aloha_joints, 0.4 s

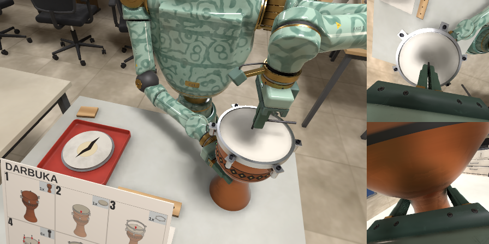R joints 28 -7 -57 75 -24 -11 -138, 486 222 129, 63 77 -10, 77 -63 0, 82. L joints 121 43 -100 100 145 -114 11, 490 216 356, -1 1 -100, -99 -14 1, 4. Torso joints 297. Base. Camera 895 110 732, -68 -12 -72, -23 97 5
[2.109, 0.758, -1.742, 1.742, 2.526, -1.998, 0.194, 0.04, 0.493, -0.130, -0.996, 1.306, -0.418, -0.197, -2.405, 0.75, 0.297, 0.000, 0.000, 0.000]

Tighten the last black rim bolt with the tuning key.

[2.183, 0.568, -1.911, 1.500, 2.545, -1.846, 0.826, 0.01, 0.493, -0.130, -0.997, 1.307, -0.417, -0.197, -2.405, 0.65, 0.297, 0.000, 0.000, 0.000]
